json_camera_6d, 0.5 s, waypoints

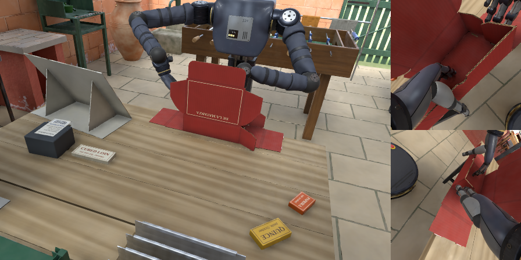R -116 -128 1327, -27 84 47, 90 39 -20, 29, tips 55 104 74, 27 144 97, 5 152 103, -18 145 97, -40 122 87. L 148 -50 1284, 3 78 62, 53 -54 66, 95, tips 15 9 124, 21 -101 126, 4 -102 124, -12 -102 121, -28 -101 104. Base. Camera 1422, 5 -85 -52
{"right": {"position": [-0.116, -0.128, 1.327], "rotation": [0.351, -0.369, 0.860, 0.897, 0.394, -0.198], "gripper": 0.029, "thumb": [0.055, 0.104, 0.074], "index": [0.027, 0.144, 0.097], "middle": [0.005, 0.152, 0.103], "ring": [-0.018, 0.145, 0.097], "little": [-0.040, 0.122, 0.087]}, "left": {"position": [0.148, -0.050, 1.284], "rotation": [-0.850, -0.308, 0.428, 0.526, -0.539, 0.658], "gripper": 0.095, "thumb": [0.015, 0.009, 0.124], "index": [0.021, -0.101, 0.126], "middle": [0.004, -0.102, 0.124], "ring": [-0.012, -0.102, 0.121], "little": [-0.028, -0.101, 0.104]}, "base": [0.000, 0.000, 0.000]}

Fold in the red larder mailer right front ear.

{"right": {"position": [-0.077, -0.119, 1.287], "rotation": [0.200, -0.376, 0.905, 0.897, 0.442, -0.015], "gripper": 0.031, "thumb": [0.055, 0.104, 0.074], "index": [0.027, 0.143, 0.096], "middle": [0.004, 0.155, 0.100], "ring": [-0.018, 0.144, 0.098], "little": [-0.041, 0.124, 0.084]}, "left": {"position": [0.149, -0.045, 1.289], "rotation": [-0.850, -0.308, 0.427, 0.525, -0.561, 0.640], "gripper": 0.094, "thumb": [0.015, 0.009, 0.124], "index": [0.021, -0.101, 0.126], "middle": [0.004, -0.101, 0.126], "ring": [-0.012, -0.102, 0.121], "little": [-0.028, -0.101, 0.104]}, "base": [0.000, 0.000, 0.000]}
